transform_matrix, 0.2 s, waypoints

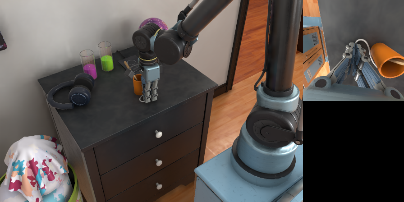R 666 173 21, -1 0 -100, 98 -19 0, 3. Camera -69 636 740, 64 -41 -65, -55 -83 -2
matrix: 0.192 0.981 -0.005 0.666 0.981 -0.192 -0.002 0.173 -0.003 -0.005 -1.000 0.021; gripper: 0.003

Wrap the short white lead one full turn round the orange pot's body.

matrix: 0.106 0.994 0.002 0.672 0.994 -0.106 -0.005 0.174 -0.005 0.003 -1.000 0.021; gripper: 0.000
